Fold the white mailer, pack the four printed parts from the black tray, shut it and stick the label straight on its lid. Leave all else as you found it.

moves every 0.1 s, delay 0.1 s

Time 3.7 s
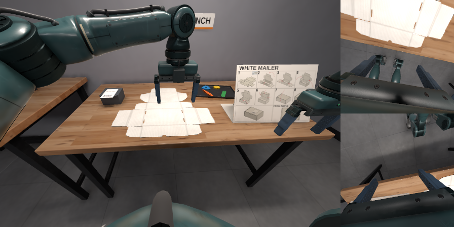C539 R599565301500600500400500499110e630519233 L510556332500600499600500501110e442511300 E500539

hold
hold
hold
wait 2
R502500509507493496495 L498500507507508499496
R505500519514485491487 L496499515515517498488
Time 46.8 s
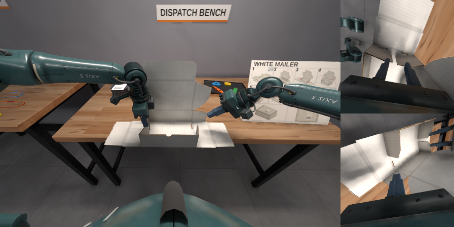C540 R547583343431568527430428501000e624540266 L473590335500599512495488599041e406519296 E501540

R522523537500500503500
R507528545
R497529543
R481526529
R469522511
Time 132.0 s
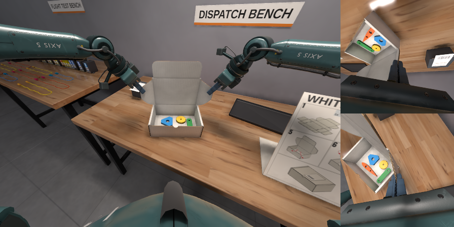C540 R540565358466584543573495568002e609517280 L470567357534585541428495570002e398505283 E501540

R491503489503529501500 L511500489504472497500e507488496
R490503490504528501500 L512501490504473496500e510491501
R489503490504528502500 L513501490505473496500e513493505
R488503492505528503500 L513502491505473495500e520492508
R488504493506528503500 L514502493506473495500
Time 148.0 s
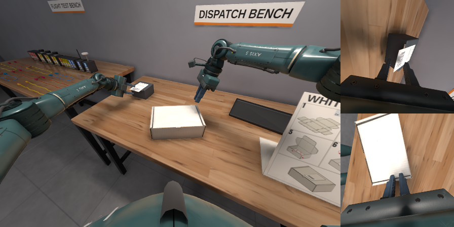C540 R528575359469595498494500600012e587523297 L442593411547557567525418552035e409554300 E501540

L505503509
L501496502500500500488
L498491499
L499492499500500500468
L500492499
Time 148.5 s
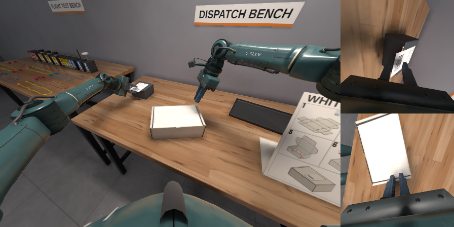C540 R528575359469595498494500600012e587523297 L443592413548557567525418552019e412553302 E501540

L500492500
hold
L499501499
L499495498499500501500
L498486497498500501500
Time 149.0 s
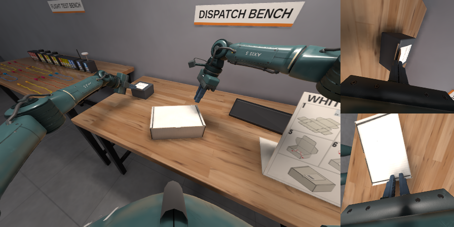C540 R528575359469595498494500600012e587523297 L443588413547557567525418552000e411552301 E501540

L497476494
L495469490498500501500
L494467487498500501500
L494465486498500501500
L495471487
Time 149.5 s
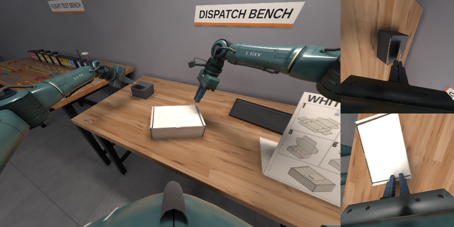C540 R528575359469595498494500600012e587523297 L440575409546560565526420555000e403543298 E501540

L496478491499500500500
L497489495
hold
hold
hold
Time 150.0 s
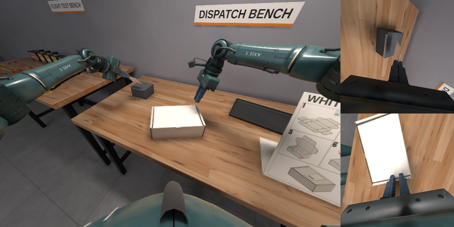C540 R528575359469595498494500600012e587523297 L439567405546561565526421556000e400540296 E501540

hold
L509500493500499500500e493492494
Re499496499 L520500484500496500500e486488490
L530499475500494500500
L537499469500493500500
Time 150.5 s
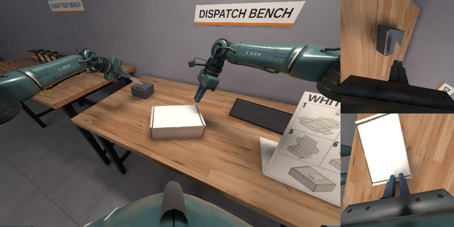C540 R528575359469595498494500600012e587521297 L444567401543561566524421557000e395535292 E501540

L540500466500492500500
L542500465500491499500
L541500465500491499500
L541501466499492499500
L541501466499491499500
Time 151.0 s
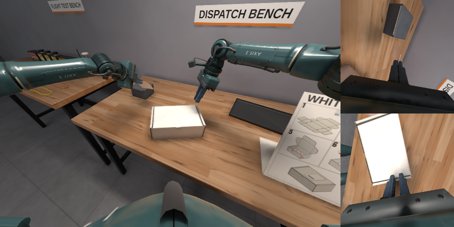C540 R528575359469595498494500600012e587522297 L467568381532561572515421560000e395526290 E501540

L541500466500491499500
L541499466500491500500
L540500466500491500500
L540501466500491499500e531490515
L540501466500492499500
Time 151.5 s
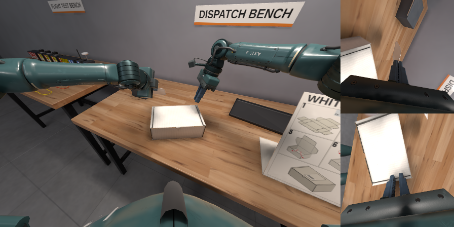C540 R528575359469595498494500600012e586522297 L486568365521561576506421561000e406523297 E501540

L540500466499492500500
L539501466499492500500
L533501471500493500500
L525501478500495500500
L513501489500497500500
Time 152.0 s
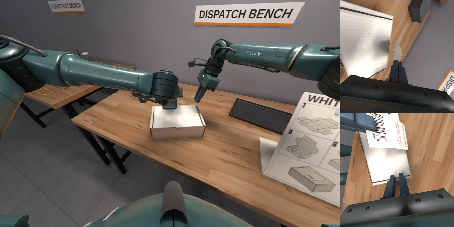C540 R528575359469595498494500600012e586522297 L504568349510561579498421561000e426519303 E501540

hold
L500500500
hold
hold
R495501500500499500500 L499513495500499500500
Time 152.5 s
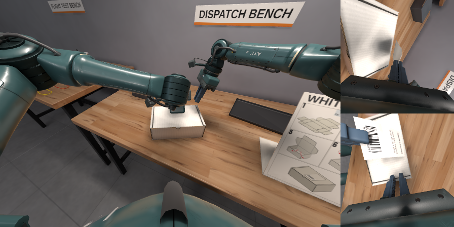C540 R528575359469595498494500600012e586522297 L507568347509561579497421561000e428519303 E501540

R490502501 L498526489
R487503501 L499530485501499500500e508510504
R486503500 L501526484e508509504
R477506499500499500500 L502524486502500500500
R466511498 L501524489503500500500
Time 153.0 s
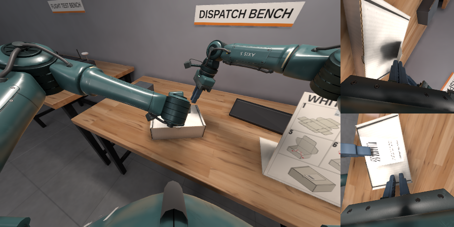C540 R522577359469595498493500600012e581522299 L506580341508560580496420560000e431525306 E501540

R460514498 L500520492
R462515497501500500500 L500515495502500500500
R473517498 L500508498
R485520499
R495521500
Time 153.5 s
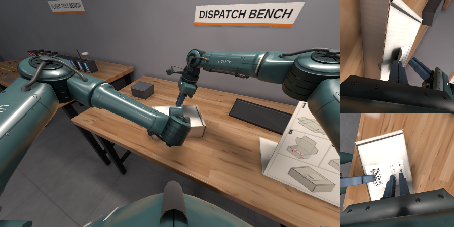C540 R505585357469595498492500600012e572526303 L507588338508557582496418557000e433529307 E501540

R499519500
R501512499
hold
hold
hold
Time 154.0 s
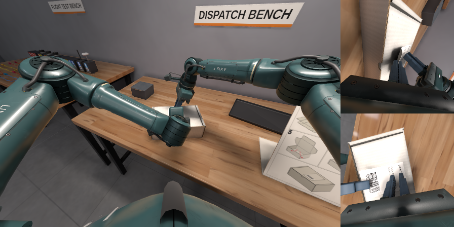C540 R504589358468595499493499600011e572528304 L507588338508557582496418557000e433529307 E501540

hold
R501509500 L500499500500500500510
R501508500 L500498501499500500513
hold
L500496498
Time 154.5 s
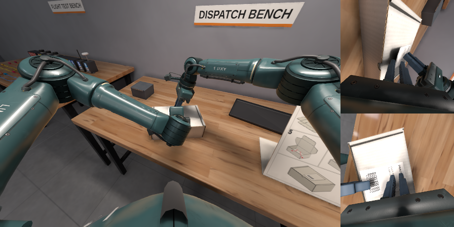C540 R504588358468595499493499600011e572528304 L507587338508557582496418558013e433529307 E501540

L501490485
R501506499 L500484472498500499508
R501499498 L490483472495500499500
R501492494499500499500 L478485481493499500507
R501490482 L471486485492499500500
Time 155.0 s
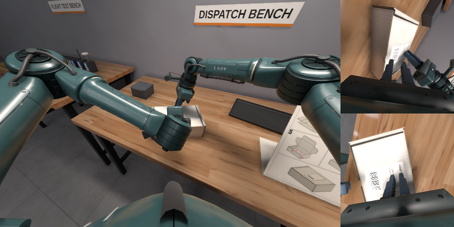C540 R504587356469595498493500600012e572527303 L502580327508562578495422562028e429524305 E501540

R502495471e519486492 L471486485492500499508
R503508477e515494494 L471487485492500499500e463489487
R501517491e506503499 L472488486492500500504e465490485
R500515499 L476490488493500500500e471492486
L482492491495500500500
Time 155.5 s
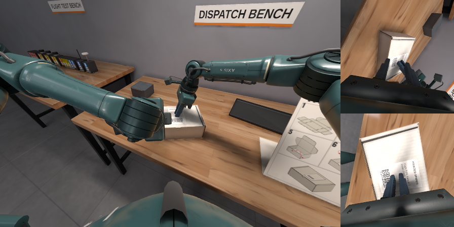C540 R505589349469595499493499600011e578524302 L487573319509572568495432573040e411520299 E501540

L490496496497500500500
R500507500
R500499499
R500491495
R501489481
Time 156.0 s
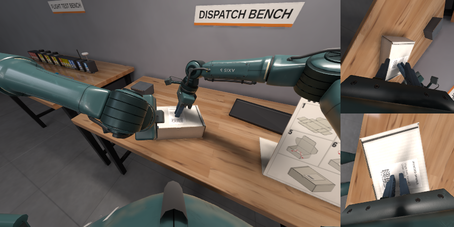C540 R505587347469595498493500600012e578523301 L485572318509574567495433574040e408519296 E501540

R503494469
R503508475
R501517490
R500514499
R499507500
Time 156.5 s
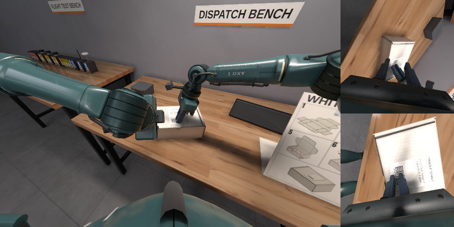C540 R506589339469595498493499600011e584522299 L485572319509573567495433574040e408519297 E501540

hold
R499506500
R499497502
R499489507
R498488522
R497494536
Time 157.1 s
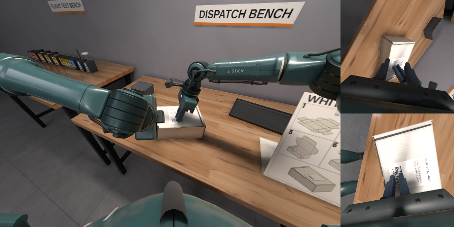C540 R505586343469595498493500600012e581522299 L486572319509574567495433574040e408519297 E501540

R496500545
R496502543
R498508527
R500515510
R500513501
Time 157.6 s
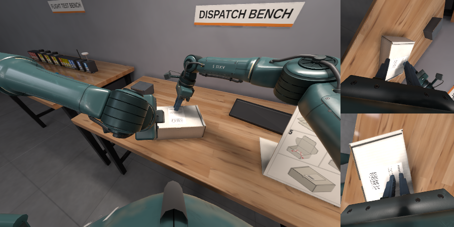C540 R504589359469595498492500600011e570529304 L486572319509573567495433574040e408519297 E501540

hold
R500508500
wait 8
L500501502
hold
hold
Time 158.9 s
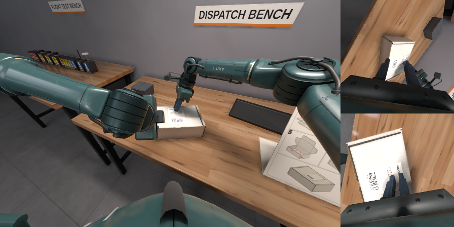C540 R504589359469595498493499600011e570529304 L486572319509573567495433574040e408519297 E501540

hold
R500489500499500500505e498490498
R502470499499500500514e500482496
R512458495
R525462489500500500514 L500499500
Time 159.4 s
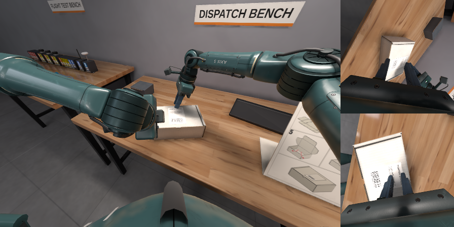C540 R506579358469595498492500600025e572523302 L486572319509574567495433574040e408519296 E501540

R536471483
R537477478500500500506
R532483478
R524488483
R513494491
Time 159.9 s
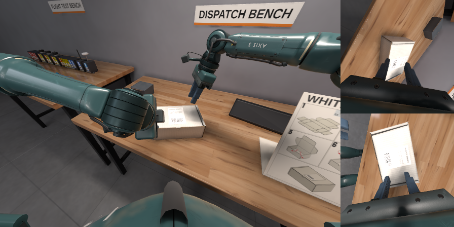C540 R523567348469595498493499600040e590516294 L485572319509574567495433574040e408519296 E501540

hold
hold
R500501500
hold
hold
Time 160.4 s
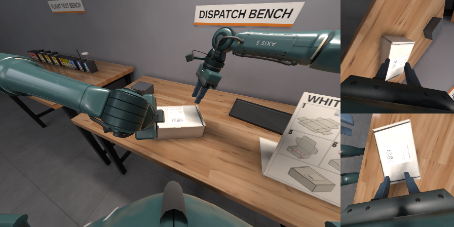C540 R524567348469595498492500600040e591516293 L485572319509574567495433574040e408519296 E501540

hold
hold
hold
hold
hold
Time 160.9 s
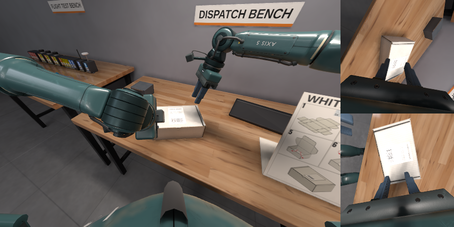C540 R524567348469595498492500600040e591516293 L486572319509574567495433574040e408519296 E501540

done
